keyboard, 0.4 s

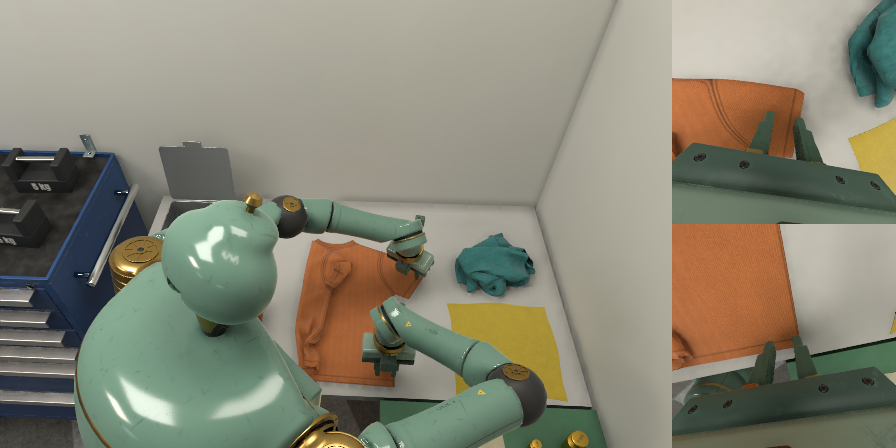R 102 1091 552, 0 100 -1, 100 0 -7, 25. L 190 1094 835, 16 96 23, 81 1 -59, 28. Base. Camera 1131, -1 74 68, 100 1 0

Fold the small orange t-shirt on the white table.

R> f12 L> d1 f11 w4
